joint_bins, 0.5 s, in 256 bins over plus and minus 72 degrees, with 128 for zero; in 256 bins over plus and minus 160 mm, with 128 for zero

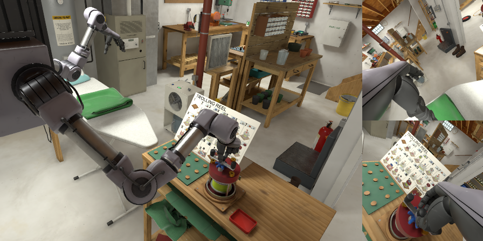R joints 22 43 97 52 -81 -12, 548 -468 209, -2 -1 -100, 95 32 -2, 20, tips 14 30 123, 22 64 125, 5 66 125, -11 40 62, -27 38 56. L joints 53 27 97 28 -112 3, 592 424 415, 0 0 -100, -100 0 0, 96, tips 15 12 123, 26 -105 124, 5 -106 125, -16 -106 122, -40 -102 103. Torso joints 804. Base. Camera -108 -871 805, 61 61 -51, 73 -68 7

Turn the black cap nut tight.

135 128 118 141 120 101 21 129 129 129 128 126 128 128 126 129 128 128 132 128 128 131 128 128 128 128 128 128 255 128 128 128 128 128 128 128 128 128 128 128 128 128 128 128 128 128 128 128
